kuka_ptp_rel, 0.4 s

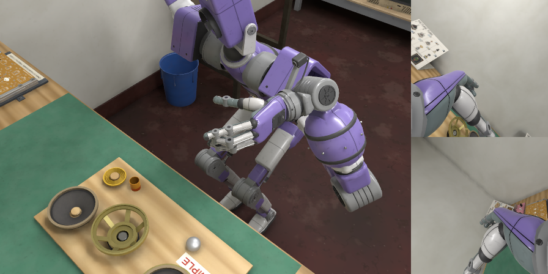R joints 53 121 47 127 -104 72 -22, 468 -234 473, 89 45 -9, 44 -89 -4, 96, tips 15 -12 123, 21 106 124, 4 106 125, -13 107 122. L joints 84 64 17 135 69 -76 112, 487 250 357, 60 -79 -12, -80 -60 -6, 91, tips 15 12 123, 19 -105 124, 4 -83 122, -13 -89 122. Torso joints 182. Base. Camera 875 630 863, -48 -50 -72, -72 69 0

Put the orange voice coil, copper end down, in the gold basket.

L: GRIP(71.6)
L: SET_index({index_x -1.5, index_y 0.0, index_z 0.0})
L: SET_middle({middle_x 2.1, middle_y 18.7, middle_z -32.1})
L: SET_ring({ring_x 2.8, ring_y 24.4, ring_z -47.8})
